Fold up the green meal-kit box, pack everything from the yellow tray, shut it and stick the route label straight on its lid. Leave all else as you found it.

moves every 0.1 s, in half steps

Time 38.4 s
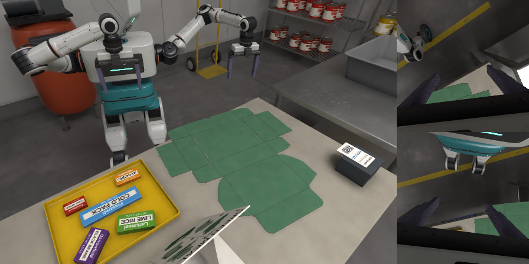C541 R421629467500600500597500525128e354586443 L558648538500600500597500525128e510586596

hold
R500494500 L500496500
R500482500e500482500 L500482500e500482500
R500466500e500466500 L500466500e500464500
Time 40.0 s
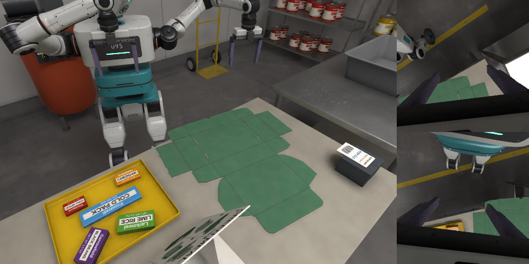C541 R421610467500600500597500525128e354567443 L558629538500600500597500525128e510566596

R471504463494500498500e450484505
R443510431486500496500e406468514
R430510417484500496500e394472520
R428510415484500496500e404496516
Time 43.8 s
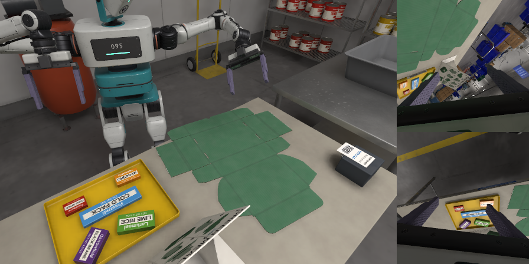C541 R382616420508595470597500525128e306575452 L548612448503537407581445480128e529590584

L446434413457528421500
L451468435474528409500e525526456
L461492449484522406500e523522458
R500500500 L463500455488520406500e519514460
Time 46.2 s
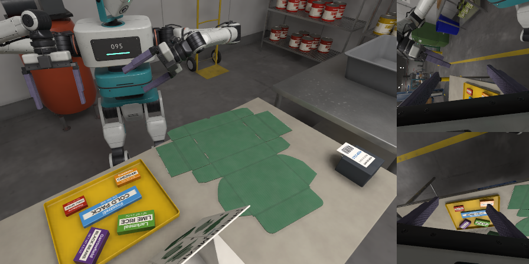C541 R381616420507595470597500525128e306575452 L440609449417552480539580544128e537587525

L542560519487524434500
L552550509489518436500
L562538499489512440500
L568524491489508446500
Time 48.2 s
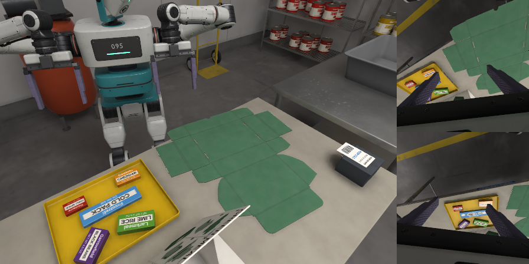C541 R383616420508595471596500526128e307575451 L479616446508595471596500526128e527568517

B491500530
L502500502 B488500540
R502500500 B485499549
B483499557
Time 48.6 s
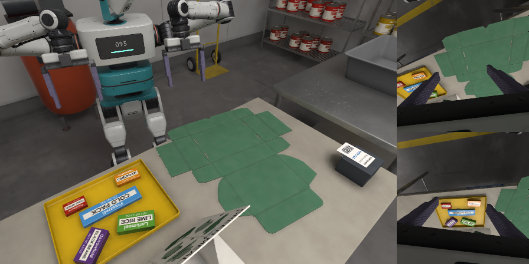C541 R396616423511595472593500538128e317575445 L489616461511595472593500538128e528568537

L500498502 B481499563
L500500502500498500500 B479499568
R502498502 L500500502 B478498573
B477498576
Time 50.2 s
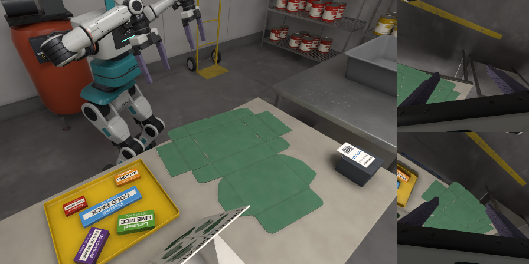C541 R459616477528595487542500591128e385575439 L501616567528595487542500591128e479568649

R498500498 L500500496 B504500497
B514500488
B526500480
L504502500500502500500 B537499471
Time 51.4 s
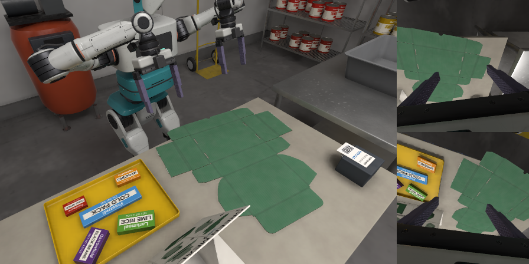C541 R472616420522595478570500571128e390575411 L542616491522595478570500571128e546568581

B547498461
B539499468
B529500476
R500498502 B518500485
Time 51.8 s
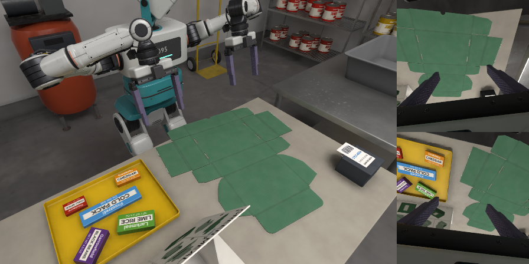C541 R472616406520595477576500565128e390575402 L548616471520595477576500565128e562568555

L500498504
R500498504
hold
hold
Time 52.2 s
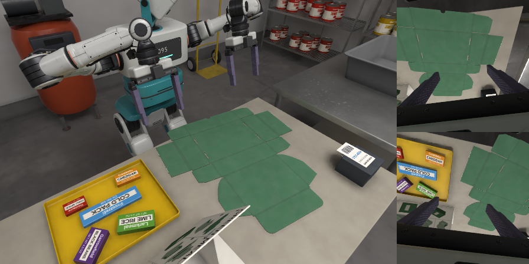C541 R472616405520595476577500564128e390575402 L549616469520595476577500564128e563568553

hold
hold
hold
R490538480508502506480
R481578458514504510461
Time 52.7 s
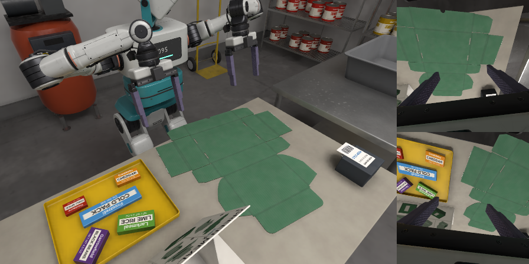C541 R471619403518596478577500564128e389577401 L549616469520595476577500564128e563568553

R477592450516504512500
R477588452516504512460
R479586454516504512475
R479588454516504512476
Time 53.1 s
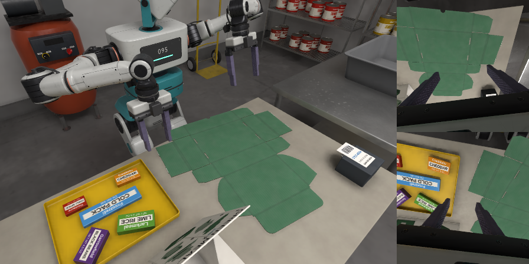C541 R467637393509599489579500561069e387586399 L549616469520595476577500564128e563568553

R481590456514504510500e500526496
R483592462510504508489e504528496
R488596476506502506500e504534496
R494594488504502504500
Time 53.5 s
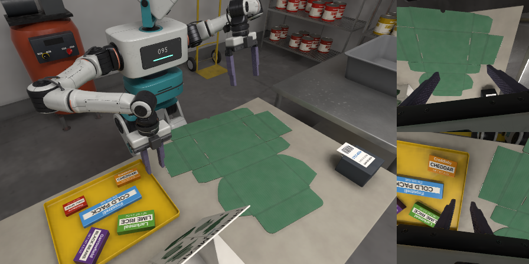C541 R462661384500600500581500559040e388594398 L549616469520595476577500564128e563568553

R498556494
R500516498
R500500500
hold
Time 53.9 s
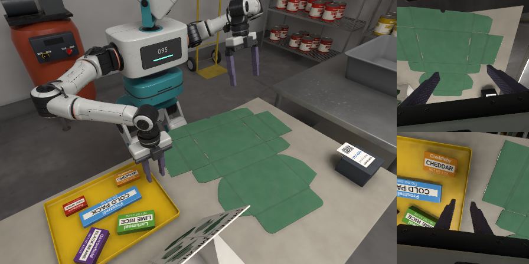C541 R462668383500600500581500559040e389596398 L549616469520595476577500564128e563568553

R500504500500500500489
R502522500
R504542500500500500480
R502546500
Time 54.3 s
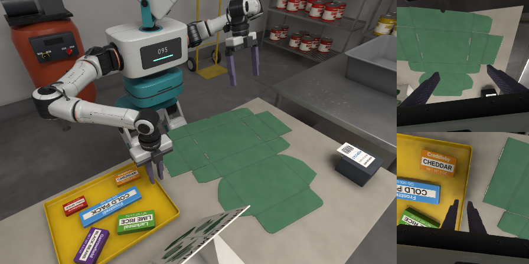C541 R463673383500600500581500559020e389598398 L549616469520595476577500564128e563568553

R500536500
R500518500
hold
R500500500
R500500500500500500480
hold
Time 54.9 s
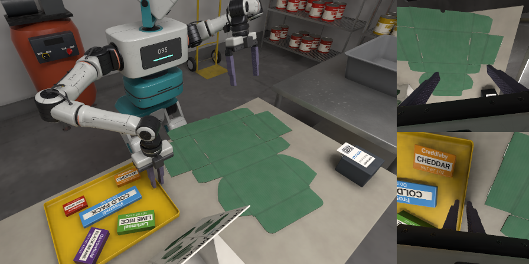C541 R463678383500600500581500559020e390600398 L549616469520595476577500564128e563568553

hold
hold
hold
hold
R498500498
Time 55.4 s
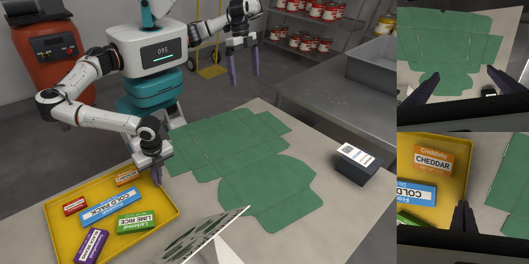C541 R463678383500600500581500559003e390600398 L549616469520595476577500564128e563568553

R492500494
R484500488
R472500479
R463500471
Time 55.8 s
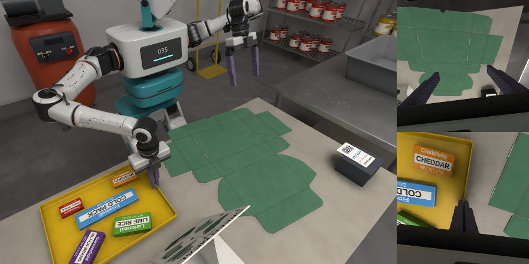C541 R460678381500600500581500559003e387600398 L549616469519595476577500564128e563568553

R457500465
R455500465
R453500465
R453500463
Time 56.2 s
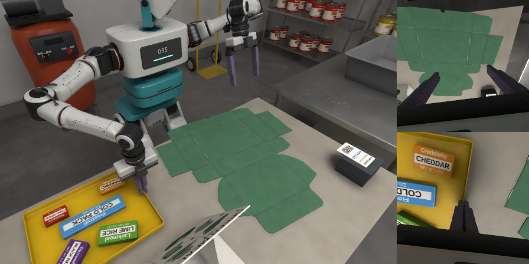C541 R450678373500600501581500559003e380601399 L549616469519595476577500564128e563568553

R457500467
R464500473
R476500480
R484500488
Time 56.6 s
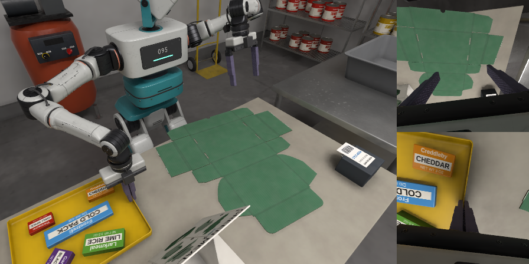C541 R442678367500600501581500559003e376601401 L549616469519595476577500564128e563568553

R492500494
hold
hold
R500500500500502500521 L502524496500494506483
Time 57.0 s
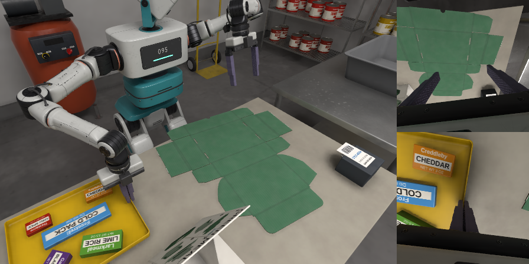C541 R441678366500600500581500559003e375601401 L549616469519595476577500564128e563568553

R500494500 L506548494502490512467
R500462500 L508556494502488514500
R506426504500502500519e498472502 L506552492502488514460
R527430531500508498500e506474498 L506552494502488514476
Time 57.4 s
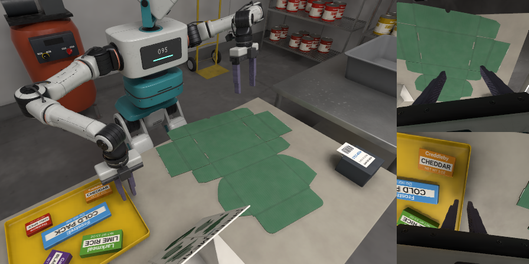C541 R441669367500600500582500558024e374598401 L550627467512597479571507571084e565573552

R551452555502516496495e518484494 L506554492502488516478
R571476573504522494500e526488492 L506554492500488516500
R581492582504524492492 L506554492500488514483
R582500588506526492500 L506552492502488514500
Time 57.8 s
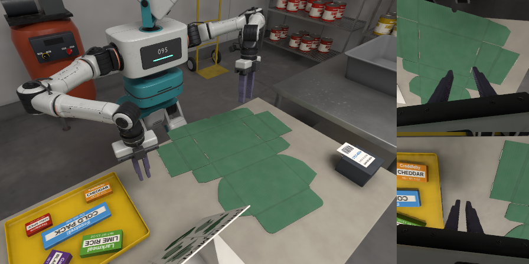C541 R456663382505600501589495545016e380595400 L551640466502598481562514577045e567579552

R584500588506526492496 L506552490502490514484
R584500588504526492500 L506552492502490514500e504516496
R584500590504526492500 L508552492502488514484e504518496
R584500588506526492500 L506554492500488512500
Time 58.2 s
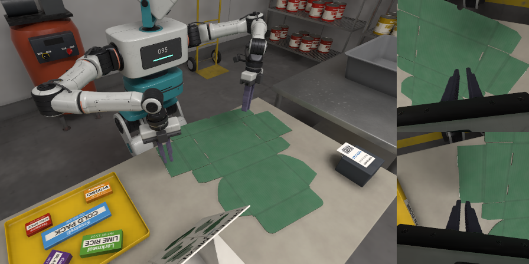C541 R475663402511599503596489526012e392595397 L553651464493598482553519582012e568584550

R584500588506526492496 L506556492500488512494
R584500588504526490500 L506554492500490512500
R584498588504526490500e576496505 L504554494500492510495
R582500586506526492500e582490512 L502554496500496506500
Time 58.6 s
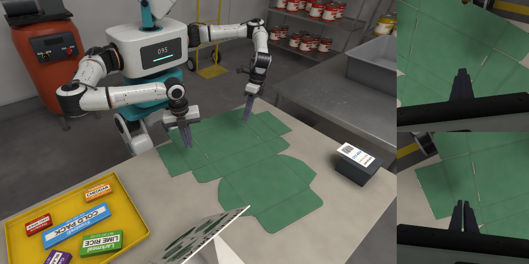C541 R494663421517598503598482505005e410595398 L554664462485597482545523586000e569590549

R582502584506526492495e586498518 L502550498500498502500
R577516577504524492500 L500548500
R563534565502520492500 L500546500
R537558537502512494500 L500536500500500500500
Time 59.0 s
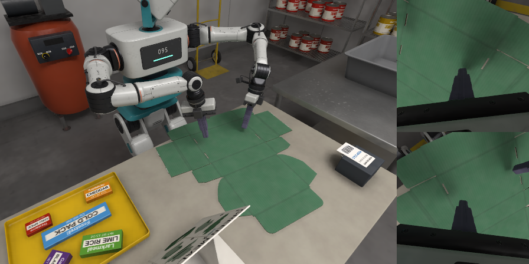C541 R510667439523597502597478487000e428596402 L554675462484597482544523587000e570595548

R512574512 L500524500
R500562500 L500518500
R498540498 L500516500
R500518498 L500510500
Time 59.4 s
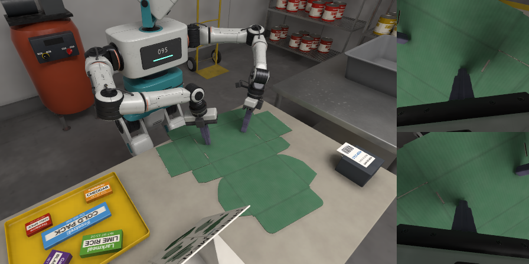C541 R512679440524597503596477485000e430603403 L554679462484597482544523587000e570597547

hold
hold
R492504490500498500500 L490504496500496500500
R482504480500494500500 L480504490500494500500
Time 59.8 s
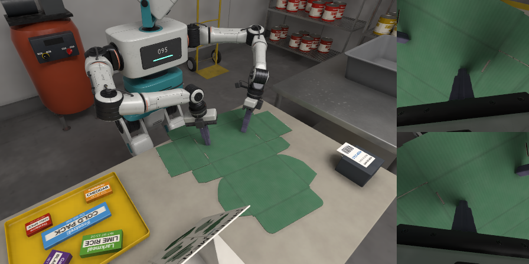C541 R512679440524597503596476486000e429603403 L554679461485597481543523587000e570597547

R471506465500490502500 L462504483500492502500e498494480
R463506455500488502500 L450506477502488502500e497494468
R461506449500486502500 L444506473500486502500e495494462
R461504449500484500500 L446504473500486502500
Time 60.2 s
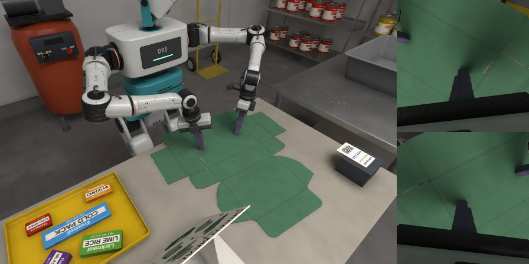C541 R505680431524597505597477494000e420603400 L545680457487597480535523591000e569595541

R463504453500486500500 L448504475500486502500
R465506457500488502500 L450504477500488502500
R473506465500490502500 L460504483500490502500
R480504476500492502500 L474506488500494502500
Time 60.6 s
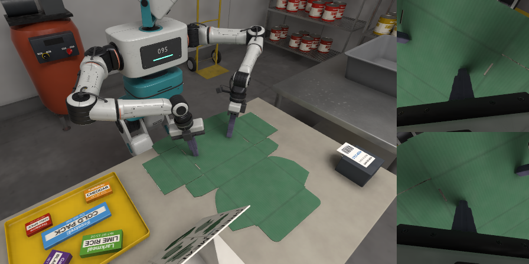C541 R498679423523597507597476504000e411603398 L535679452488597479526524594000e568594534

R488504488 L488506496
R492498496498498502515 L496498502500500500515
R478472502498492504500 L498470520502508498500
R460444507496484506540 L499444540504516496540
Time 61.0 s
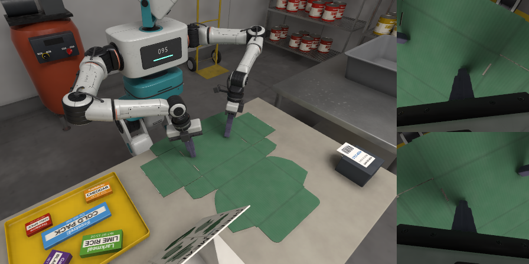C541 R495677421522597508597478508000e408602397 L533677453489597480528523593000e568593535

R446446517494474506540 L495448558506526494540
R436470523494468508540 L491470568508534492540
R432482523494464512540e470476499 L491482572510536490540
R430482525494464512540 L491482574510536490540
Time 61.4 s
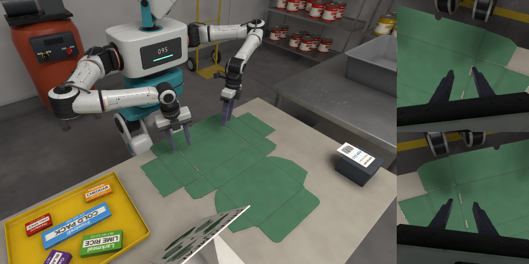C541 R481669426515599507594484532064e400596397 L532669467491599487550516585057e569589543

R430482525492464512537 L491482574510536492540e499480534
R430484525492464512540 L491484572510534492540
R434498523494466510526 L491498570508534490531
R442510521494470510500 L491510564508530492500
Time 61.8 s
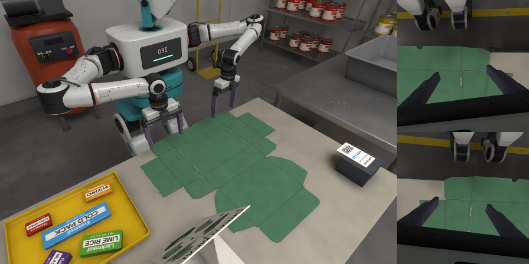C541 R466666431506600503582493557128e394593397 L530666484496600495572507569128e569586552

R464510513496482506500 L495510538506518496500
hold
R498500500502500502500
R500500500
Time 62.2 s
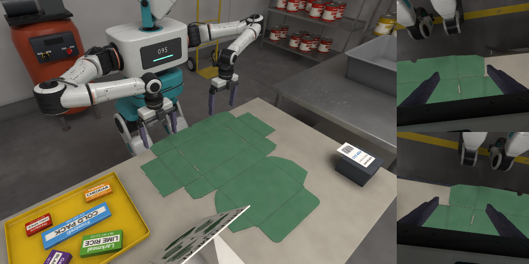C541 R461667433503600502577496563128e392594397 L529667488497600498577504563128e569586553

hold
R502504502 L502504500
R506526510500502500500 L510524504500502500500
R510546516500504500500 L518546506500506500500
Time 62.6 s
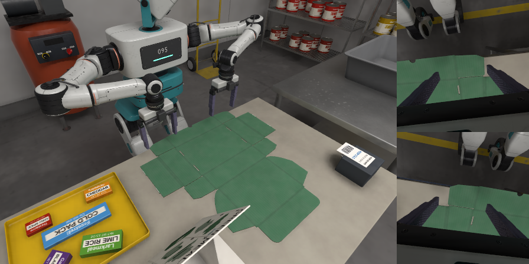C541 R461670434503600503578496563128e394595397 L530669489497600498578503563128e569588554

R508546514500504500500 L516548504
R504538508 L508538502
R502532504 L502530502
R500524502e504506500 L502524500
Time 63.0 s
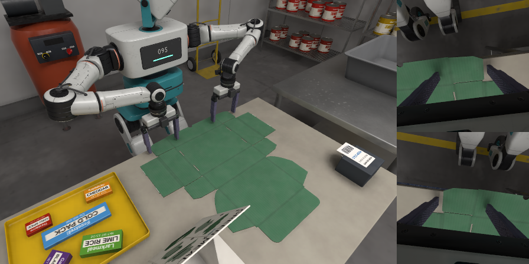C541 R463679436503600502579497561128e397599397 L532679489497600498579504561128e570592554

R500514500 L502514500
hold
L498502500500502500500
hold
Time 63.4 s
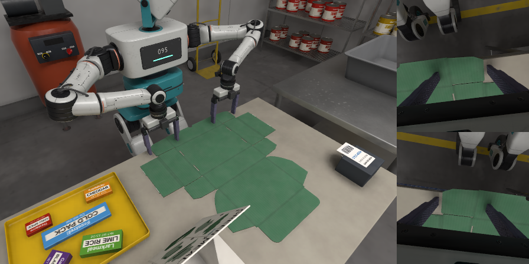C541 R463680436502600502579497561128e397599397 L532680489498600498579503561128e570593554

hold
R500504498 L500504498
R500506498 L500506498
hold
